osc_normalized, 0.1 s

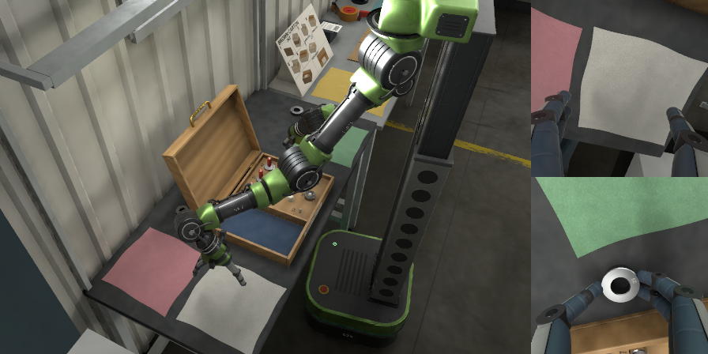R 361 -70 19, 0 0 -100, -94 34 0, 43, tips 0 -30 145, 12 31 146, -12 30 146. L 442 594 105, 0 0 -100, -100 0 0, 126, tips 0 75 145, 12 -74 147, -12 -74 147. Base. Camera 84 1294 1357, 20 -66 -73, -96 -29 0

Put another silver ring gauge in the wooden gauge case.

[0.002, 0.000, 0.033, 0.000, 0.000, 0.000, 0.55, 0.000, 0.000, 0.000, 0.000, 0.000, 0.000, 0.000, 0.000, 0.000, 0.000, 0.000, 0.000, 0.000, 0.000, 0.000, -1.00, 0.000, 0.000, 0.000, 0.000, 0.000, 0.000, 0.000, 0.000, 0.000, 0.000, 0.000, 0.000]
